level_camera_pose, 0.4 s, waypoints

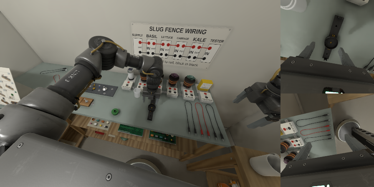R 436 348 202, 0 100 0, -18 0 -98, 110. L 71 538 399, -1 100 -1, 98 0 -19, 78. Base. Camera 617, 0 75 66, 100 0 0
R609587300500600500482500402110 L518635350499600499598500481078 B500500500

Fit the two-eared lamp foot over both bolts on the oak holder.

R609587301 L523638349500600500597500477078
